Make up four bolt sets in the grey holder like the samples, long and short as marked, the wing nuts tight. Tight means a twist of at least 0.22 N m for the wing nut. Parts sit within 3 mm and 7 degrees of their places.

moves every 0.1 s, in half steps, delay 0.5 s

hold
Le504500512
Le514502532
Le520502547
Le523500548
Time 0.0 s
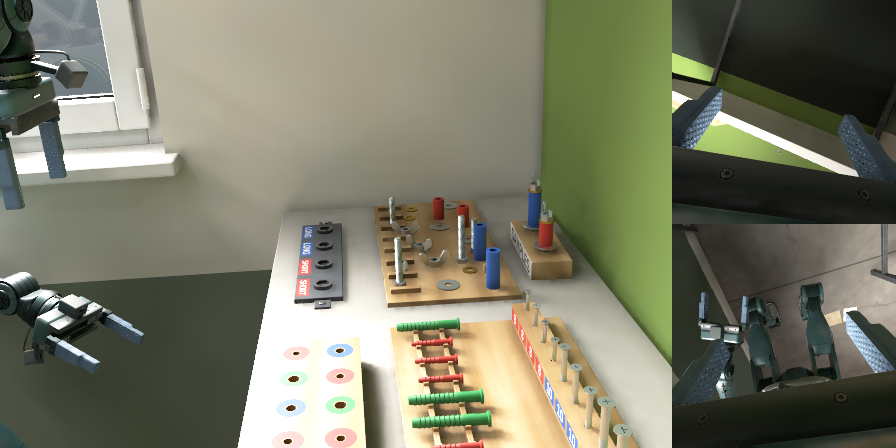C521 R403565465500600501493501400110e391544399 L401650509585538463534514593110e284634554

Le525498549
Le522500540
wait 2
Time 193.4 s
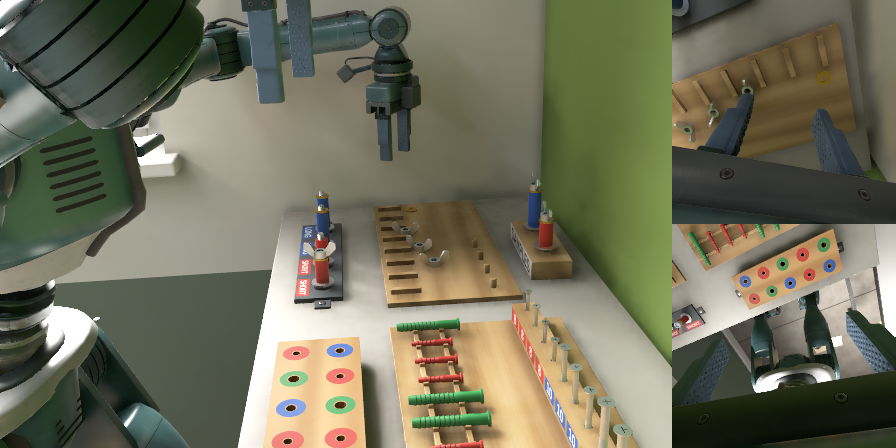C521 R488529412500600501482501402110e468508348 L522589563499600500540501592056e449541569

hold
hold
hold
L500514500500500500483
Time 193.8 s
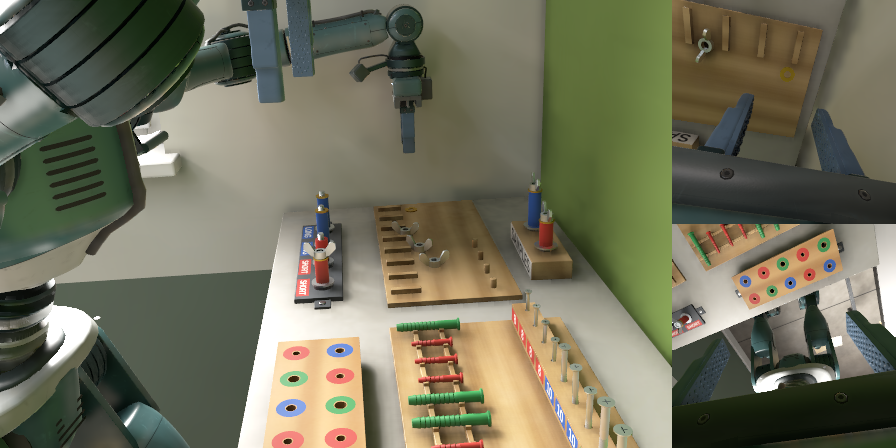C521 R488529412500600501482501402110e468508348 L527590573499600500501500600056e453543567

L498530500
L498546500
L500556500
L500560500
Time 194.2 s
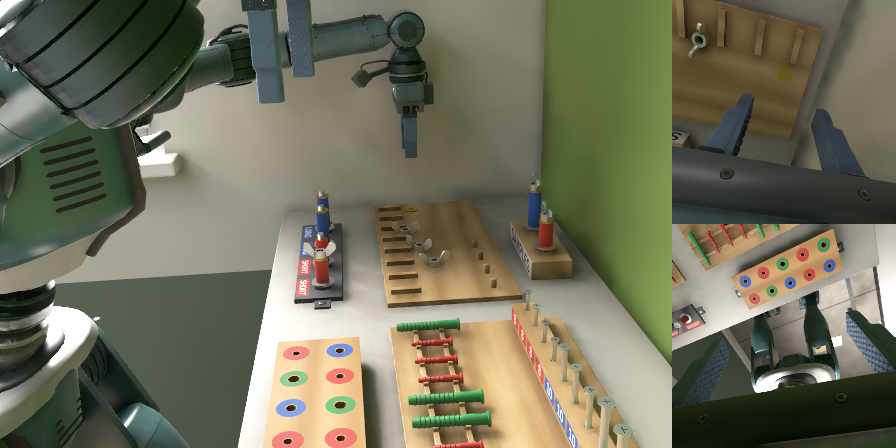C521 R488529412500600501482501402110e468508348 L528592573499600500501500600056e453543567

L500560500
L500560500
L500558498
L500544500
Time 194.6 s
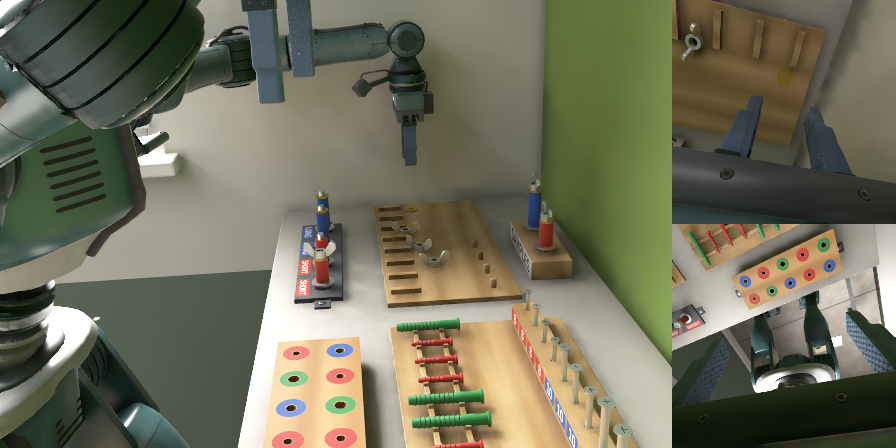C521 R488529412500600501482501402110e468508348 L527599573499600500501500600039e453544567

L500530500
L500516500
hold
hold
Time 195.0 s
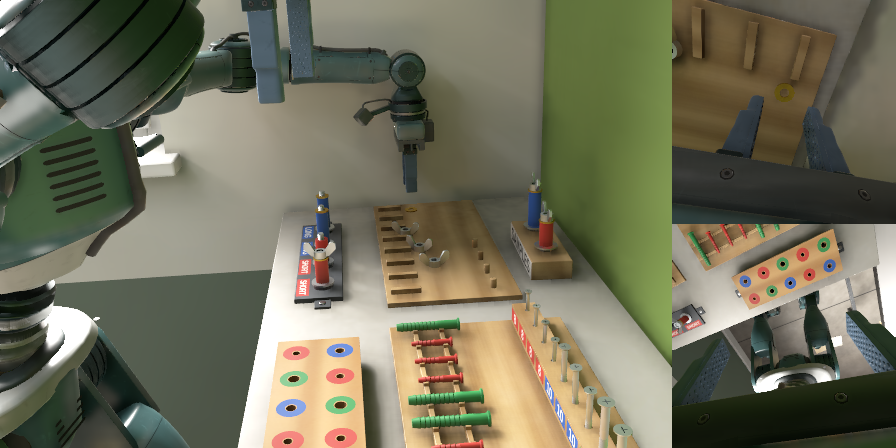C521 R488529412500600501482501402110e468508348 L527612573499600500501500600039e454546567

hold
L500502500
L500506500
L500510500
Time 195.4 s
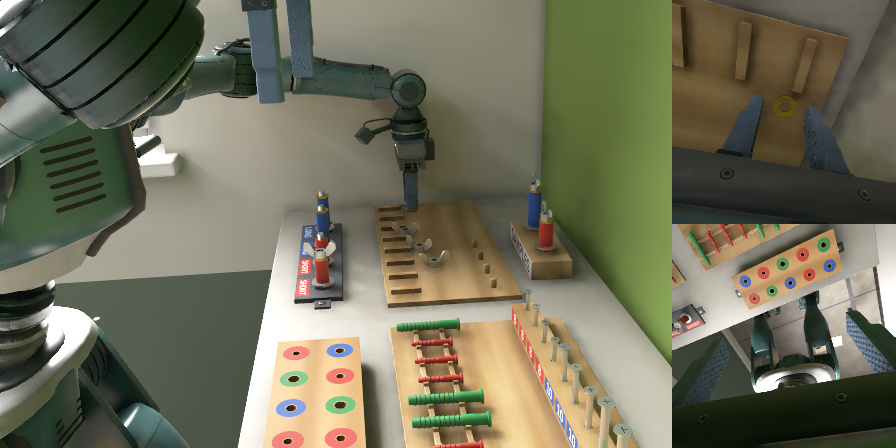C521 R488529412500600501482501402110e468508348 L527618573499600500501500600039e455547566

L500510500
L500510500
L500508500
L500506500
L500500500
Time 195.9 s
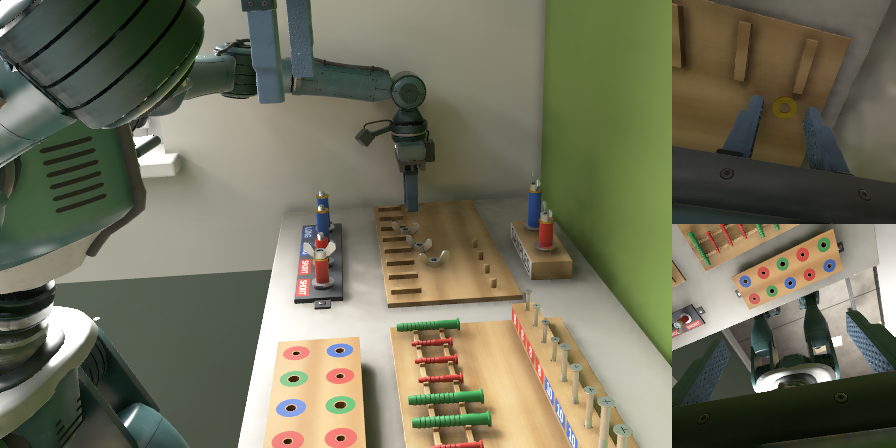C521 R488529412500600501482501402110e468508348 L527619573499600500501500600039e455548566

hold
hold
hold
hold
hold
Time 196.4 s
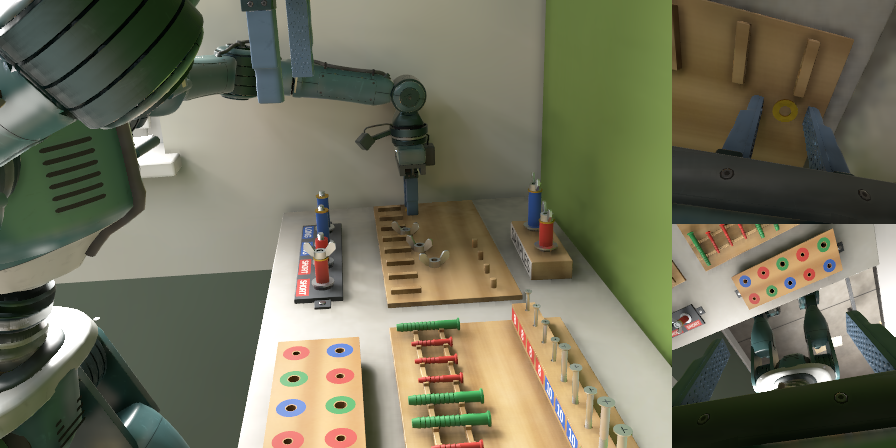C521 R488529412500600501482501402110e468508348 L527620573499600500501500600039e455548566

L500500500500500500461
hold
hold
hold
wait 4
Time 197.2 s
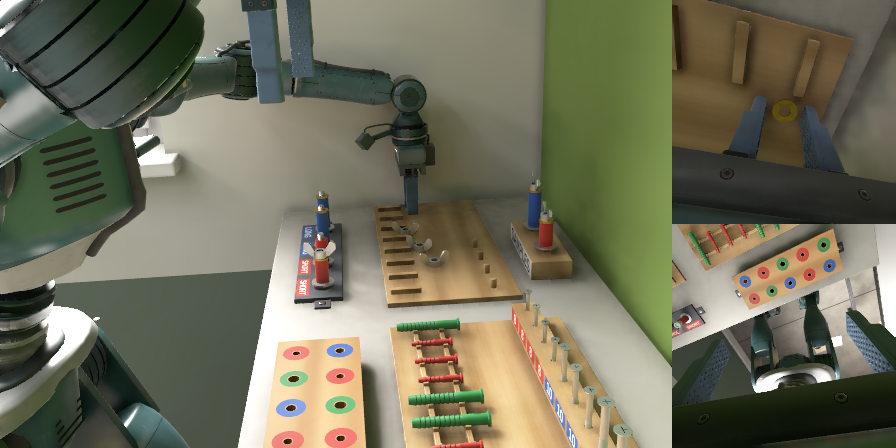C521 R488529412500600501482501402110e468508348 L527620573499600500501500600024e455548566

L495488495
L489474483
L476466462
L460468442
L448470423500500500500
L442472413
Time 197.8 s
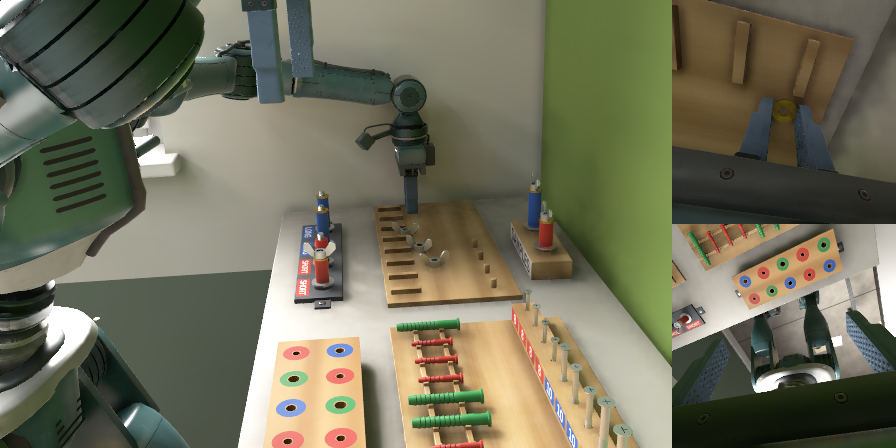C521 R488529412500600501482501402110e468508348 L527619572499600500501500600022e454548566

L440474411
L439474408
L439474406
L439474406
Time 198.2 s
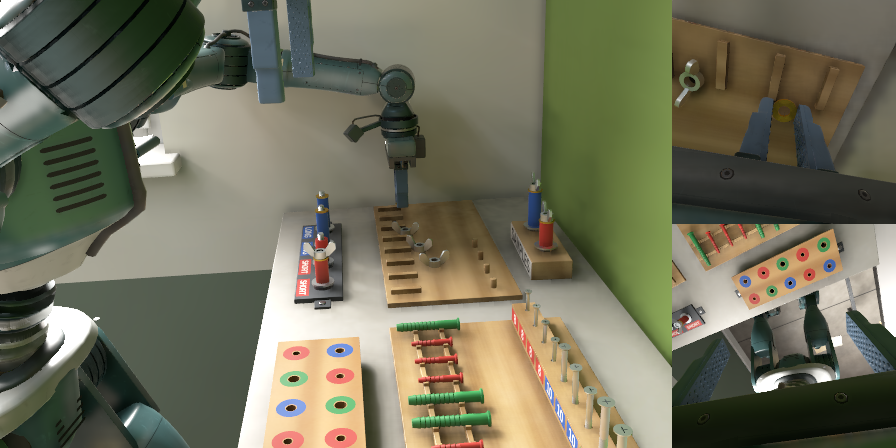C521 R488529412500600501482501402110e468508348 L520612561500600500501500600022e447542569

L439474408
L441476409
L447482418
L453492428
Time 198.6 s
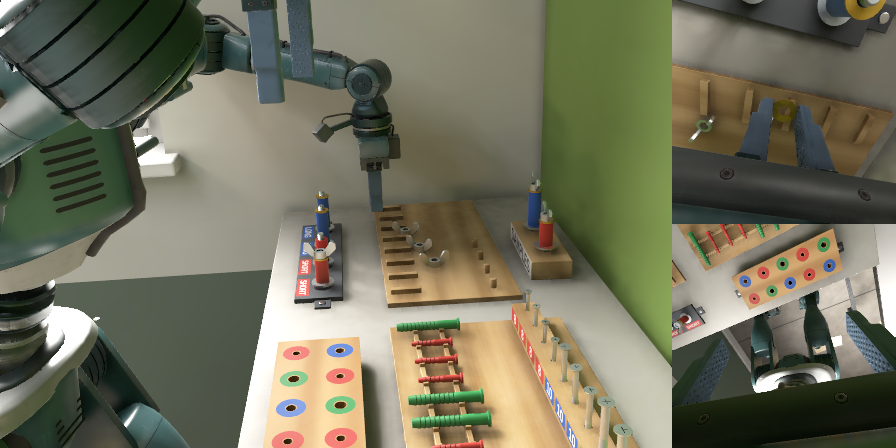C521 R488529412500600501482501402110e468508348 L507606541500600500501500600022e440536571

L468502452
L483510474
L492510488
hold
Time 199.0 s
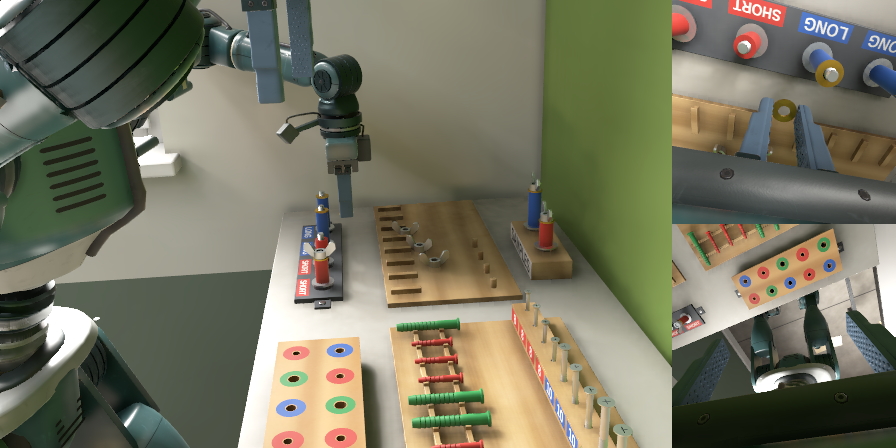C521 R488529412500600501482501402110e468508348 L495601523500600500501500600022e439534571

hold
hold
L498500500
L494502501
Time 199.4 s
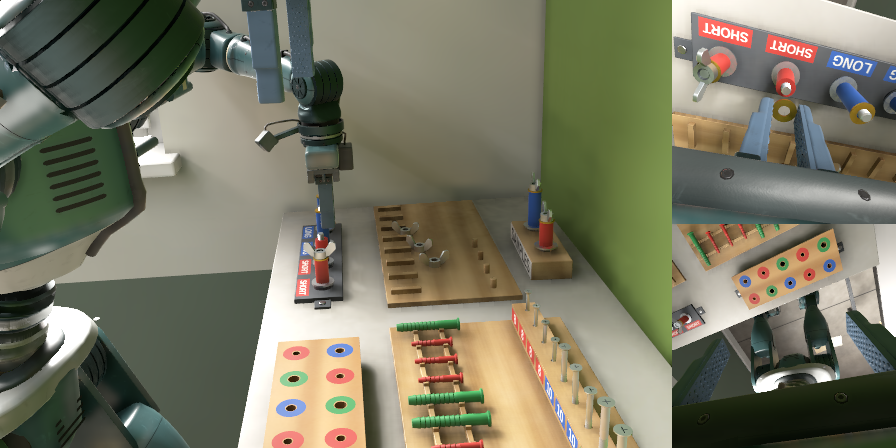C521 R488529412500600501482501402110e468508348 L490603515499600500501500600022e440536571

L492504500
L492506500
L492506500
L491508502
L494510501
L496510501
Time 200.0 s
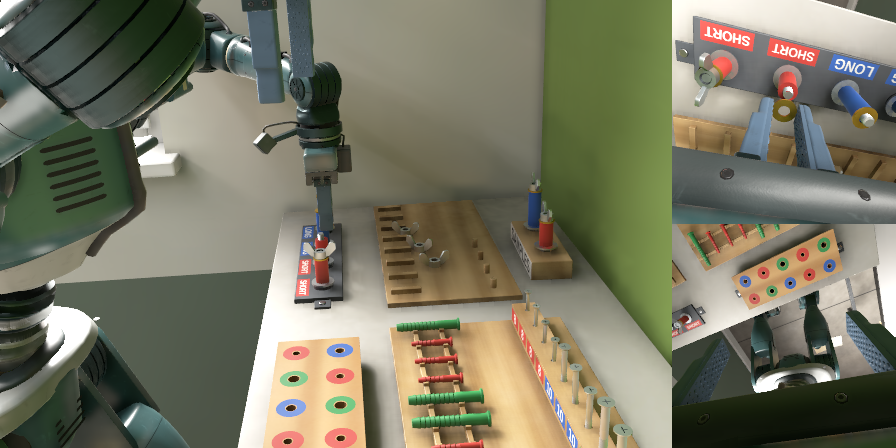C521 R488529412500600501482501402110e468508348 L489603515500600500501500600022e440535571

L498510500
L500510500
L502510500
L500510500
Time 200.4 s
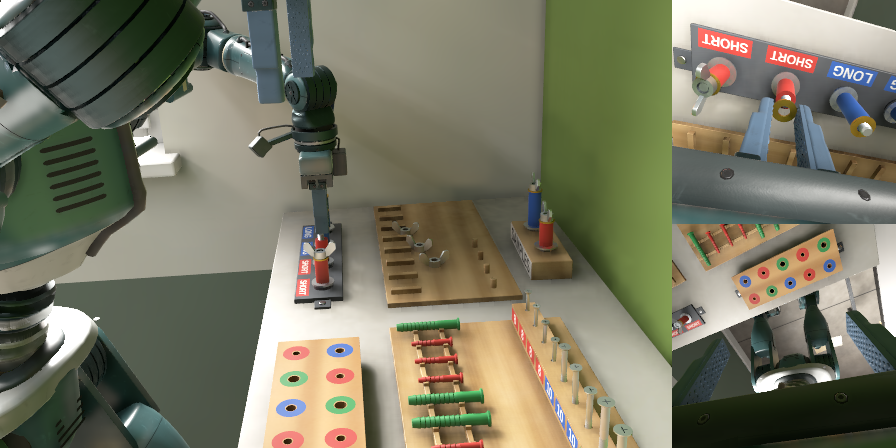C521 R488529412500600501482501402110e468508348 L487605516500600500501500600022e439535571

L500512500
L500512500
L500500500
hold
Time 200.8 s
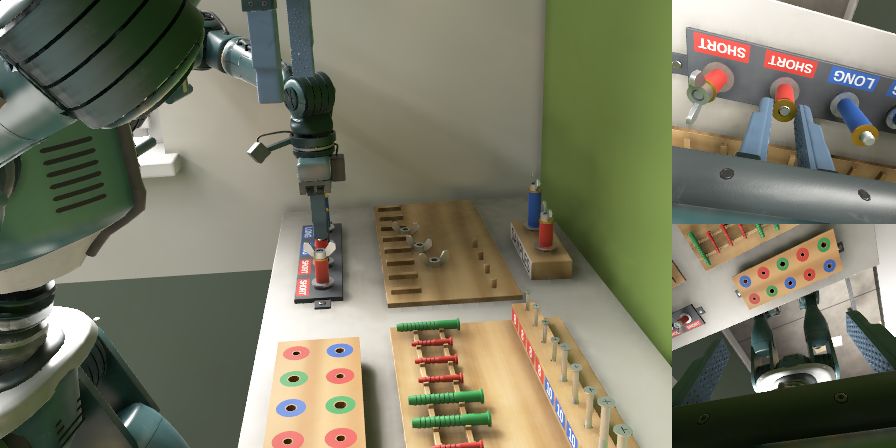C521 R488529412500600501482501402110e468508348 L487607516500600500501500600022e439535571

hold
hold
hold
hold
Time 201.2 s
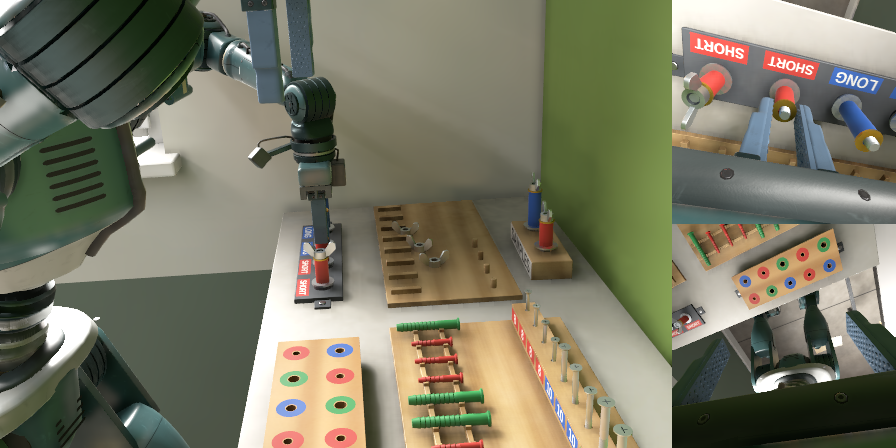C521 R487529412501600501482501402110e468508348 L487608515500600500501500600022e439535571

L500500500500500500538
hold
hold
hold
hold
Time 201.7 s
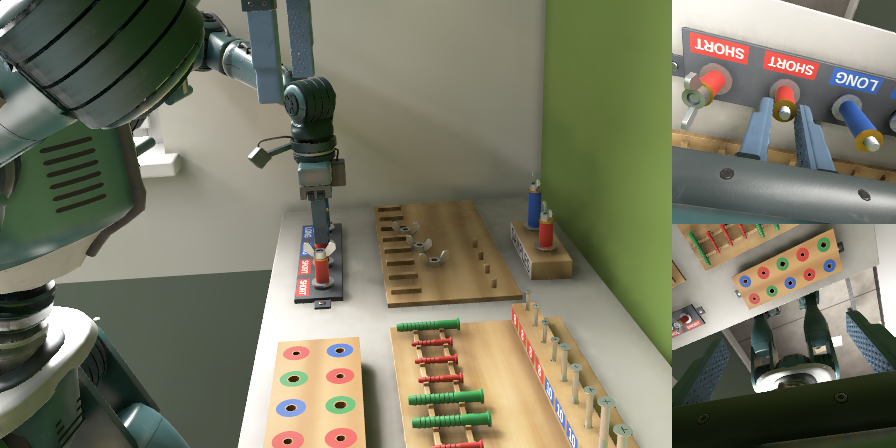C521 R488529412500600501482501402110e468508348 L487608515500600500501500600022e439535571

hold
hold
L502490500
L504478501
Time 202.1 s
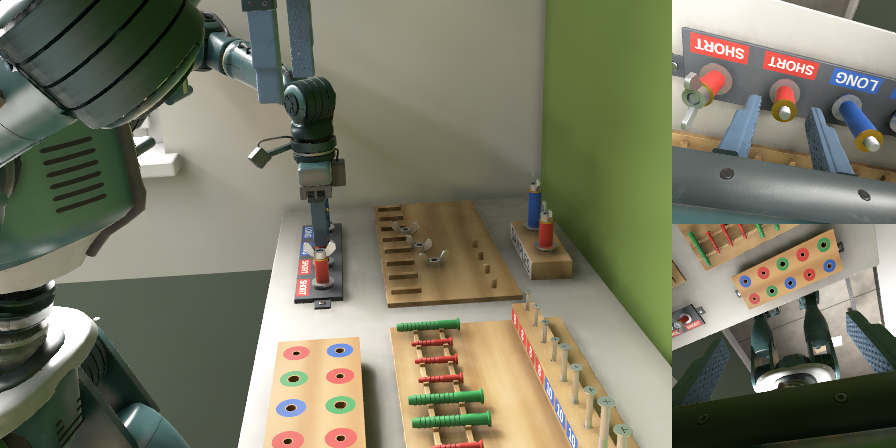C521 R488529412500600501482501402110e468508348 L487608515500600500501500600052e439535571

L518474504502494500500
L541482509502486500500
L568492515500466500500
L590502520500442500500
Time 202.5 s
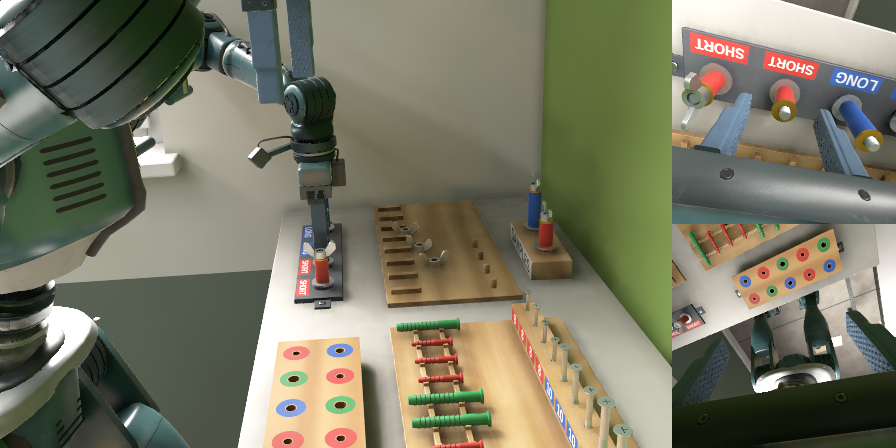C521 R488529412500600501482501402110e468508348 L487607516500600500501500600060e439535571

L599508523500424500500
L601510523500416498500
L596512522500420498500
L586516519500432498500
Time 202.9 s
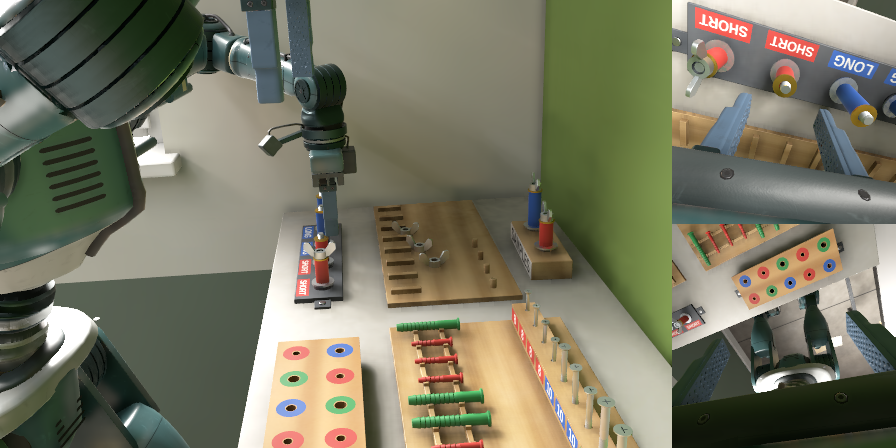C521 R488529412500600501482501402110e468508348 L495603517499600500488500599060e443538570

L564520515500452498500
L541522509500470498500
L520516504500486498500
hold
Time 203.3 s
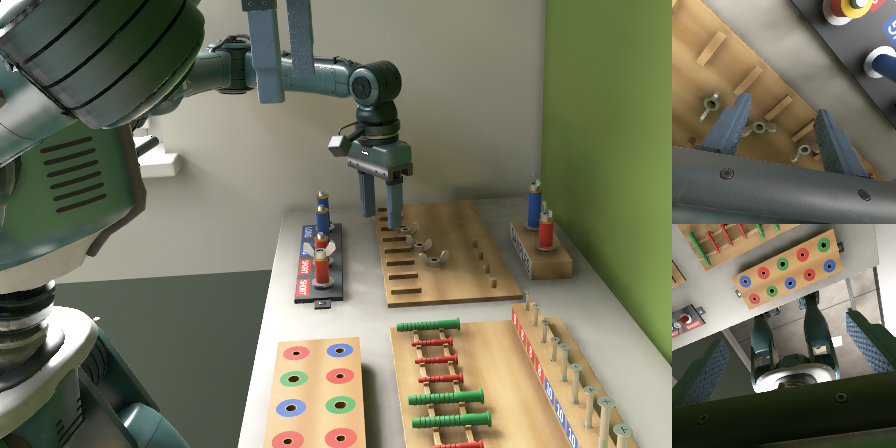C521 R488529412500600501482501402110e468508348 L516606522499600500436500577060e456548566

L502502500500500500500
hold
L500500500
L500510500
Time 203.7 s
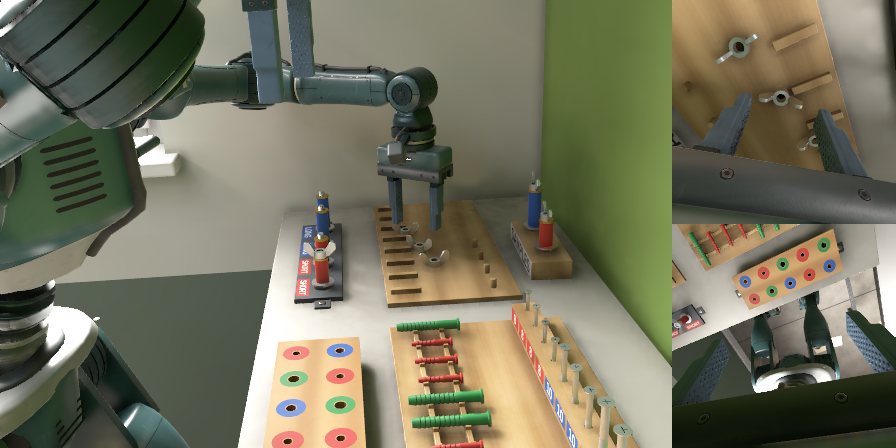C521 R488529412500600501482501402110e468508348 L526610525500600500418500558060e461553562

L500526500500498500500
L500536500
L500534500
L500524500
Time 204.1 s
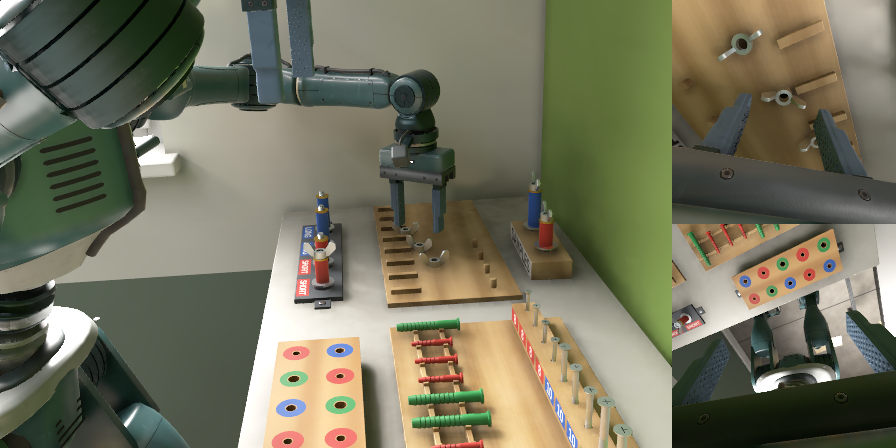C521 R488529412500600501482501402110e468508348 L526610525499600500418500558060e462553562

hold
hold
hold
L500500500500500500460
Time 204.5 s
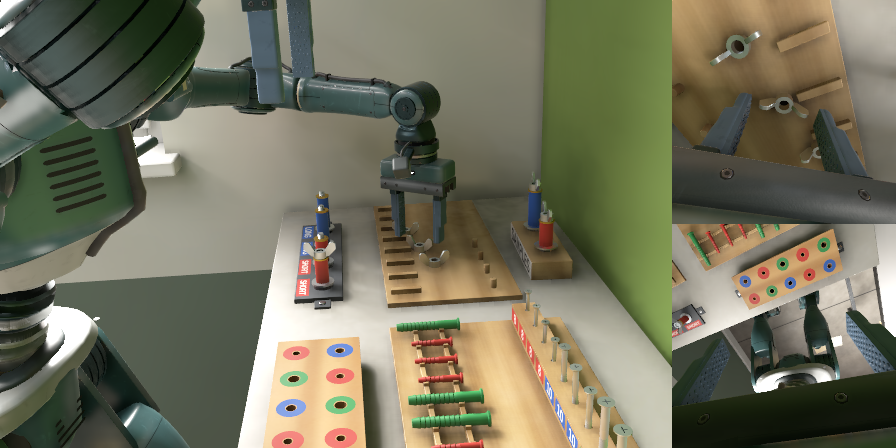C521 R488529412500600501482501402110e468508348 L526616525499600500418500557060e462555562

L500500500500500500460
L500500500500500500460
L500500500500500500460
L500500500500500500490
L500500500500500500490
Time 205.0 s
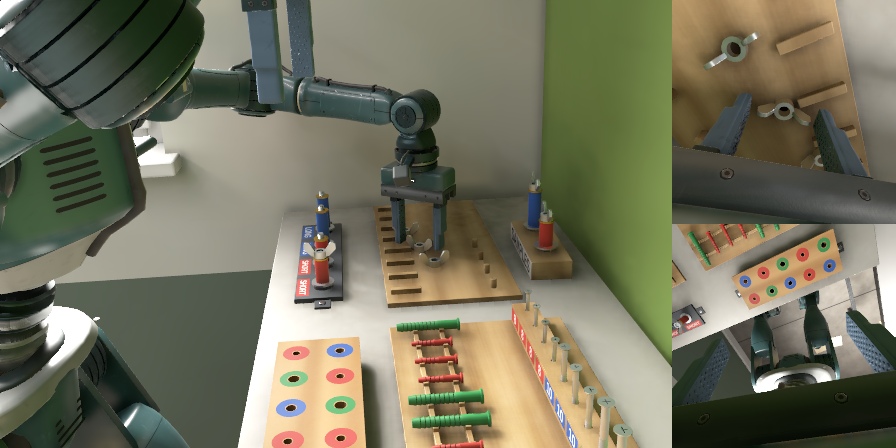C521 R488529412500600501482501402110e468508348 L526618525499600500418500557058e462555562

L500500500500500500490
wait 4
L498482502
L492464500500496500500
L470448495500480498500
L445444490500462500500
L419450486500440500500
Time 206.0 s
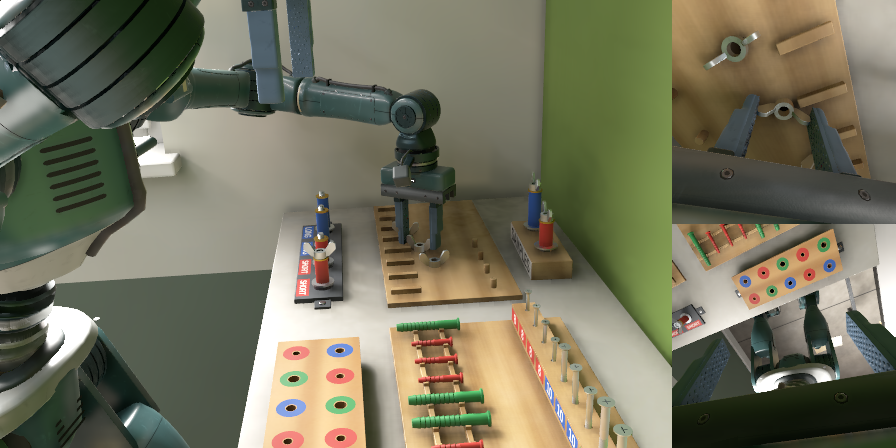C521 R488529412500600501482501402110e468508348 L526618525499600500418500557047e462555562

L401464484500426502500
L393470482500418502500
L394472480500418502500
L404478482500430502500
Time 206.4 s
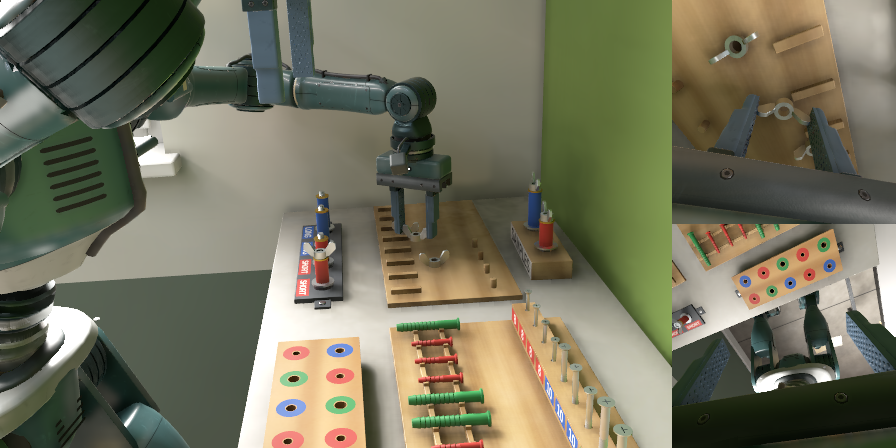C521 R488529412500600501482501402110e468508348 L522610524500600500413500549047e457550565

L419486486500446502500e447458508
L447502490500466500500
L473512494498482500500
L488512497498492502500
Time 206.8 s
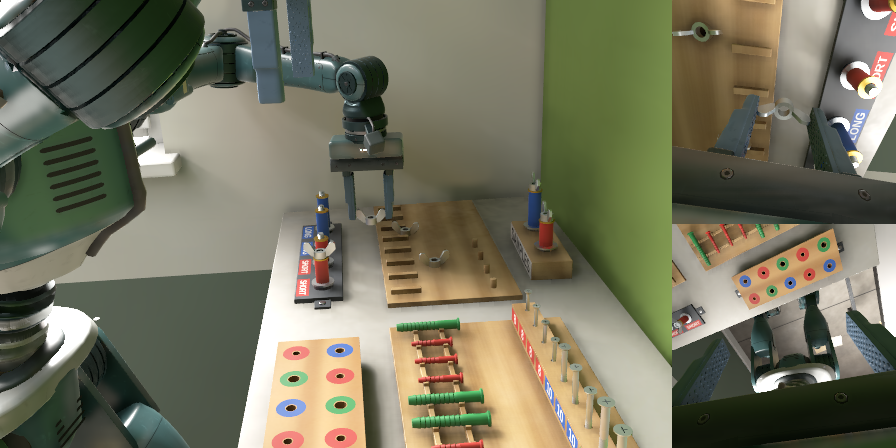C521 R488529412500600501482501402110e468508348 L501601520500600500400500496047e444538570

hold
hold
hold
L500502498
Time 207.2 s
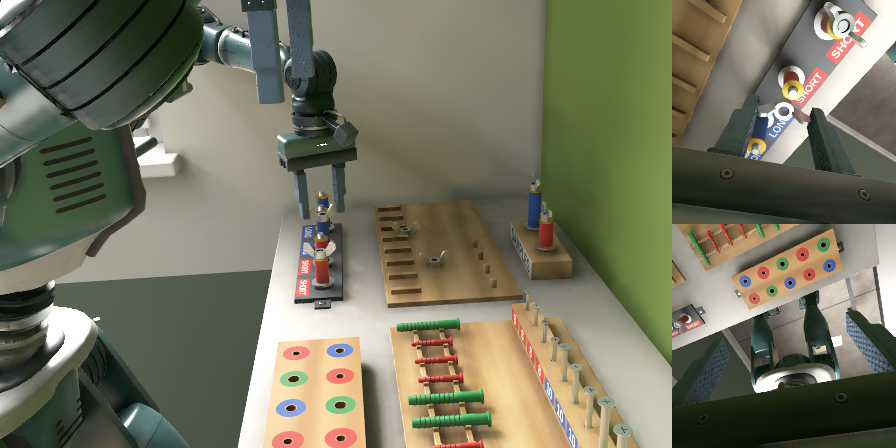C521 R488529412500600501482501402110e468508348 L487600518500600501407500463047e436532571

L503504497
L504504493
L506506493
L503508495
L503508497
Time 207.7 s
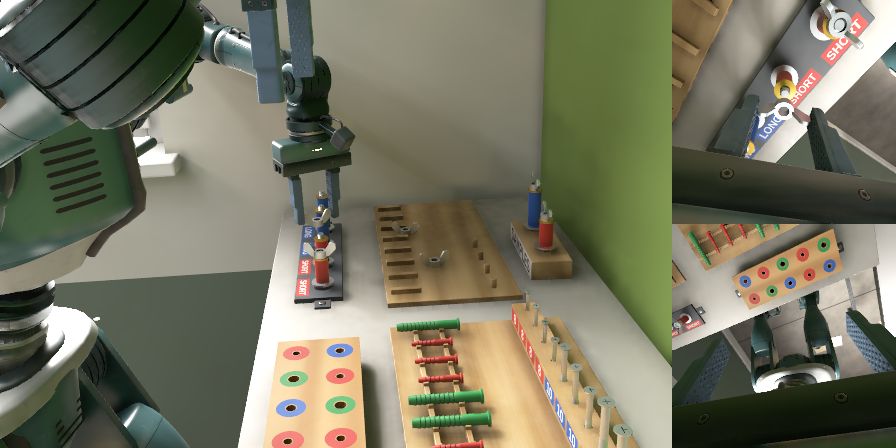C521 R488529412500600501482501402110e468508348 L486601517500600500408499461047e436531571

L501508496
L500510498
L500512500
L500510500
